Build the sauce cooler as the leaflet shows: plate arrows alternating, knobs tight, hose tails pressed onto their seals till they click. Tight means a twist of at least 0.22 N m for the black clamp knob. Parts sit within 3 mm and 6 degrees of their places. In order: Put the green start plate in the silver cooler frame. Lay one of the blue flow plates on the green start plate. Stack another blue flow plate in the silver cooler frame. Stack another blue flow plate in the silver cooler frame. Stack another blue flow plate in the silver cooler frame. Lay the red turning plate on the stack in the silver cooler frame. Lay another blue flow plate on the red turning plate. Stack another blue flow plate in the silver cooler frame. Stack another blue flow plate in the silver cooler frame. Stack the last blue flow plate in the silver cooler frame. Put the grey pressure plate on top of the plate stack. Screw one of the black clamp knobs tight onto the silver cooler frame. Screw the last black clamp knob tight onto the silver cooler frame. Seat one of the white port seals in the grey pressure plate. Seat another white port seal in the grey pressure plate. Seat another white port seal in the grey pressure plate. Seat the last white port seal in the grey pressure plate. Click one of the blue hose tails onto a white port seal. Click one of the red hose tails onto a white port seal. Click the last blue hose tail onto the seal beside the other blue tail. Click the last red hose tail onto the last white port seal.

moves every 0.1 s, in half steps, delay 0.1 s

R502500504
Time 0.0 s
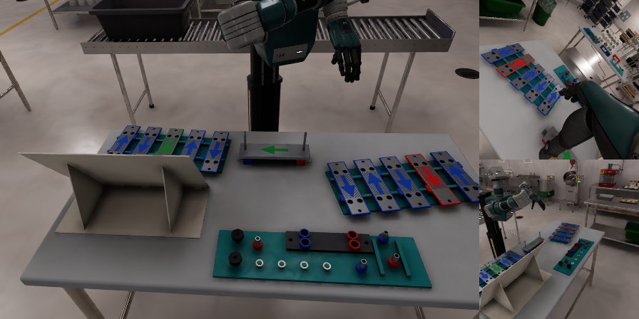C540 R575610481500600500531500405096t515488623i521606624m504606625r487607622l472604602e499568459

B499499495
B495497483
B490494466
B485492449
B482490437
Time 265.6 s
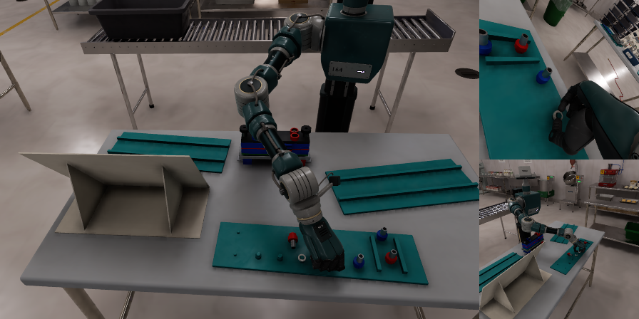C540 R545680361500600499552499415005t518532606i519561608m506544571r490540563l479539557e505618458

R496466522499492502500t500504498m500500497r500500497
R487464543499482502500
R478462564500472500500m500500497r500500497l500500498
R474464579501464498500e439488541
R472468585501460498500m500500497l500500498
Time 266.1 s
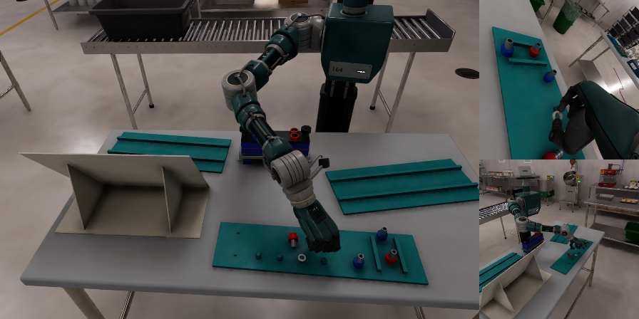C540 R542672371500600499564499423005t518532607i519560608m506544566r491540559l479540554e497615463

R471472589503460500500m500500497r499501498l500501498
R471476589503460500500
R471474589502458501500
R471474589500458500500m500501499r500502499l500501499
R470474591501458498500
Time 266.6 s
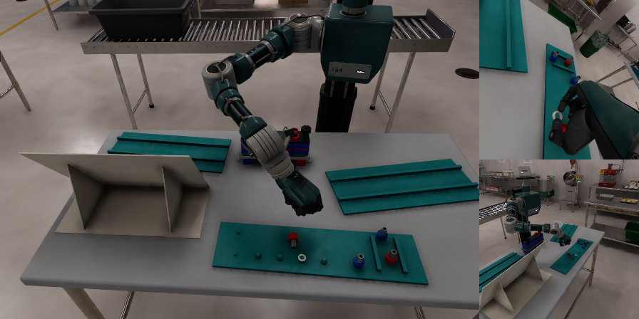C540 R534665393499600498587500451005t518532607i519560608m507544563r490541557l479541551e482614477

R468476589503458500500e465490551
R469476588503458500500
R471474589503460500500
R471476589503460500500
R470476591503458500500
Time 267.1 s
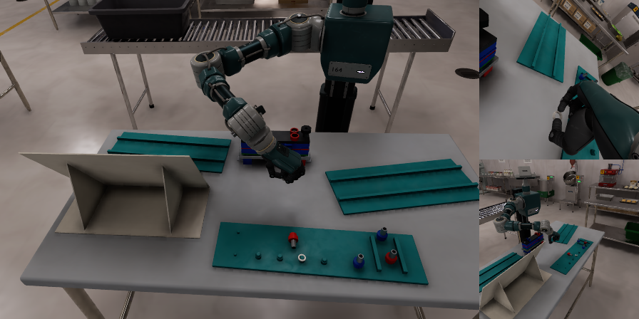C540 R525659416500600498599500484006t518532607i519560608m506545562r490542556l478542551e473612491

R471474589503458500500
R471474589502458501500
R471474589502458501500e480482551
R469474588503460500500
R469474588503460500500
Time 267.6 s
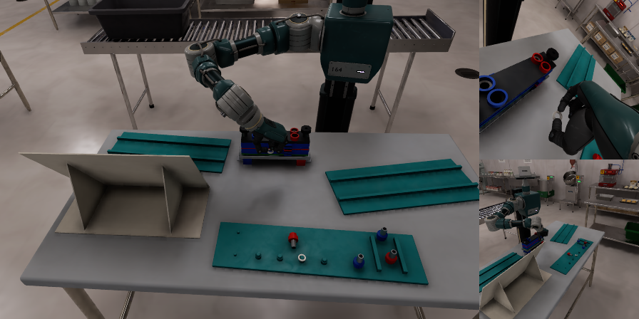C540 R517652439499600498598501521006t518532607i519560608m506545562r490542556l478542551e467609505

R469478588501460498500
R472482585501460498500
R478496570503468500500
R485508552502476501500
R492520529502486501500
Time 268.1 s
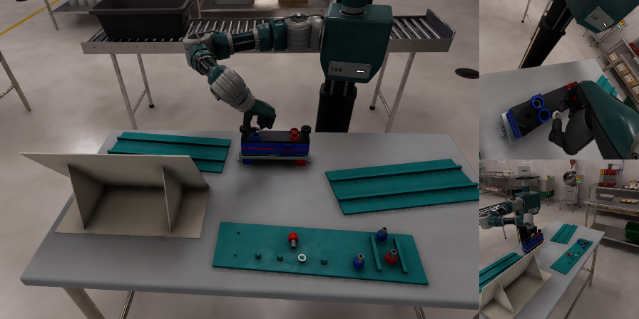C540 R510649459500600498586501551006t518532607i519560608m506545562r490542556l478542551e463606518

R499524512
R502518501
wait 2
R503498502
R503498502502500501500
R503504500506500505500
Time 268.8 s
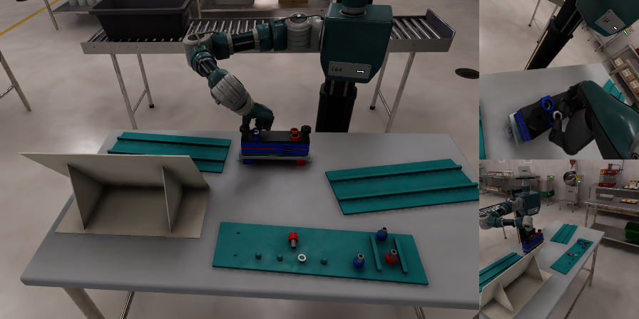C540 R509653461500600499584501554006t518532607i519560608m506545562r490542556l478542551e463607520

R501508498508500509500
R501508498507500508500
R502506501
hold
hold
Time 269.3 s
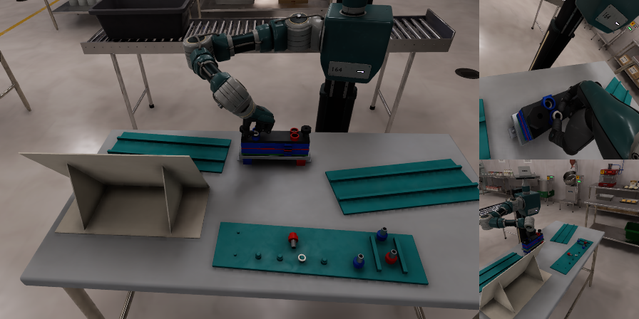C540 R508655461495600504584502554006t518532607i519560608m506545562r490542556l478542551e464608517

hold
hold
R504496498501500498500
hold
hold
R502502501
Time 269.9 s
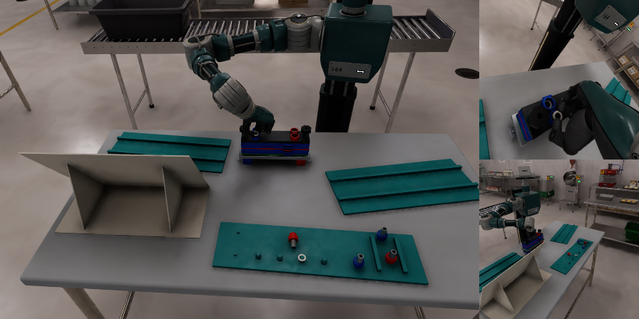C540 R508655461496600504584501554006t518532607i519560608m506545562r490542556l478542551e464608517

hold
hold
hold
R504500501
hold
R503502502
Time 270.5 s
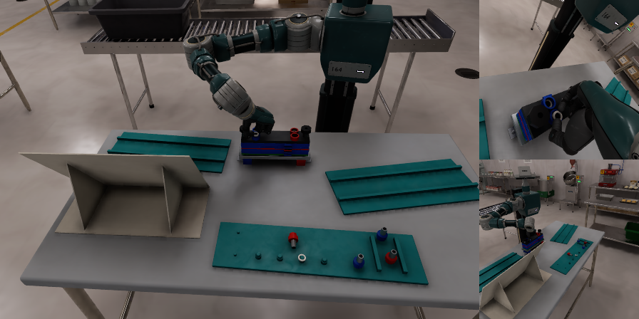C540 R508655461496600504584501554006t518532607i519560608m506545562r490542556l478542551e464608517

R503502502
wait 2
Rt499503498i500496498
Rt500501499i500499499
Rt500499500i500501500
Rt500498500i500501500
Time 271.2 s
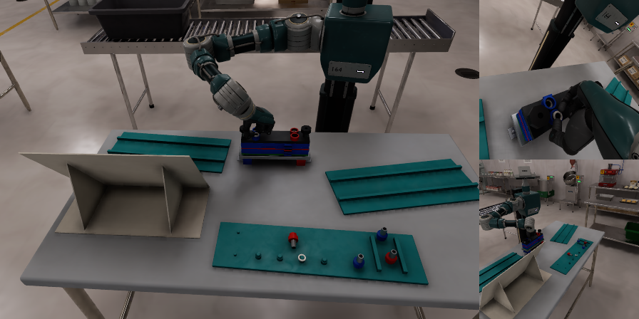C540 R508656461496600504584501554006t518532607i518560608m506545562r490542556l478542551e464608517

Rt500497500i500502500
Rt499494500i499507500m500499504r500500503l500499503
Ri499507499m500499506r500499504
Rm500500507r500498507l501498506
Rm500500506l500499504
